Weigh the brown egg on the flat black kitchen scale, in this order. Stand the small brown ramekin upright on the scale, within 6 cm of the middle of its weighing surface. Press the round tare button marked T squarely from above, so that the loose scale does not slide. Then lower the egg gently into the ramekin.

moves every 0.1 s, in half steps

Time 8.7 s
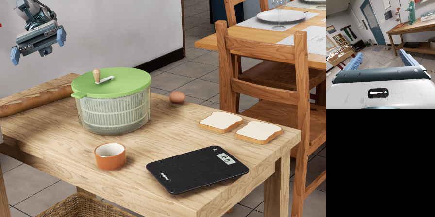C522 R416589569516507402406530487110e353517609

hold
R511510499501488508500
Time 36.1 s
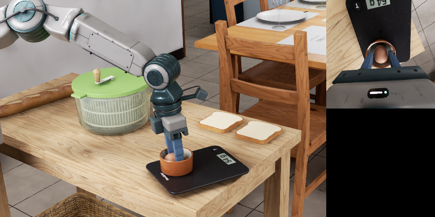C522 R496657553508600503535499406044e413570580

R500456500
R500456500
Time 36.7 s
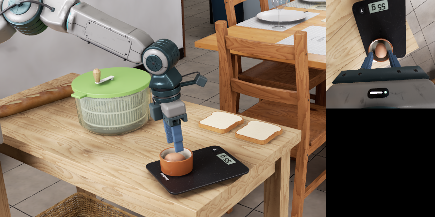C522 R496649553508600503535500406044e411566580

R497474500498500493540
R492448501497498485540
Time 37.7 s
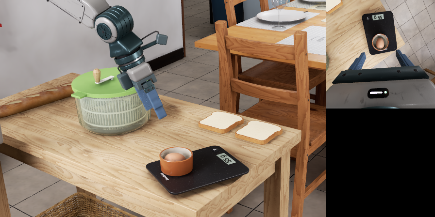C522 R485626553534594497535485408090e392536589

R500500500500500500500
hold
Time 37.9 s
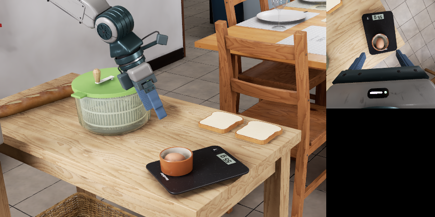C522 R485627553534594497535485408090e392536589

hold
hold
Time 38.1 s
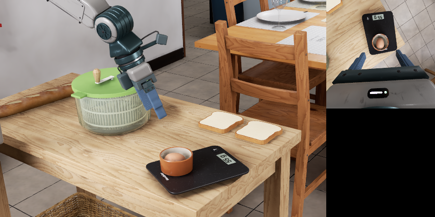C522 R485626553534594497535485408090e392536589

hold
hold
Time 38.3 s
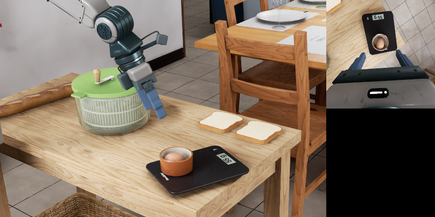C522 R485627553534594497535485408090e392536589

hold
hold
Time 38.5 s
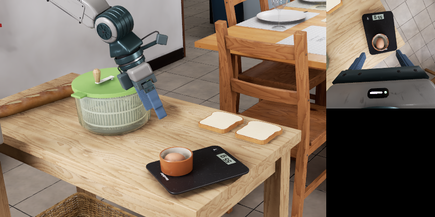C522 R485627553534594497535485408090e392536589

hold
hold
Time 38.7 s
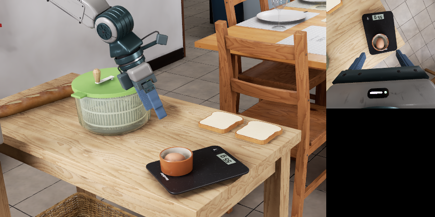C522 R485627553534594497535485408090e392536589

done
